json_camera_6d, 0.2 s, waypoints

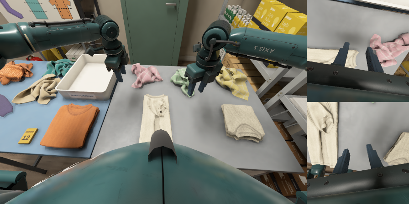R 167 -45 493, 0 63 78, 92 -30 24, 40. L -144 -121 572, 2 55 84, 15 -83 54, 40. Base. Head 3 51. Camera 1347, 0 -63 -78
{"right": {"position": [0.167, -0.045, 0.493], "rotation": [-0.384, -0.716, 0.583, 0.923, -0.297, 0.243], "gripper": 0.040}, "left": {"position": [-0.144, -0.121, 0.572], "rotation": [-0.989, -0.113, 0.097, 0.147, -0.830, 0.538], "gripper": 0.040}, "base": [0.000, 0.000, 0.000], "head": [0.052, 0.892]}

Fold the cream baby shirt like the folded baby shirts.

{"right": {"position": [0.167, -0.045, 0.493], "rotation": [-0.384, -0.716, 0.582, 0.923, -0.297, 0.244], "gripper": 0.040}, "left": {"position": [-0.146, -0.111, 0.562], "rotation": [-0.997, -0.064, 0.047, 0.079, -0.790, 0.609], "gripper": 0.040}, "base": [0.000, 0.000, 0.000], "head": [0.052, 0.892]}
